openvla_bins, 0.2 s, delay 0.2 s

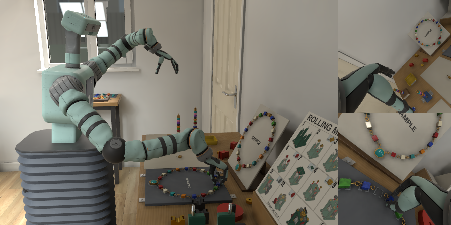R 189 268 1156, 1 97 25, 98 4 -19, 4, tips 13 27 105, 13 50 105, 6 37 58. L -13 -203 1521, 1 97 24, -100 3 -8, 81, tips 13 10 103, 18 -89 104, 3 -90 105. Base. Camera 567, -1 -97 -24

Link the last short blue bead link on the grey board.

128 128 128 128 128 128 19 128 126 128 128 129 128 128 128 129 128 128 128 128 128 128 255 128 128 128 128 128 128 128 128 128 128 128 128
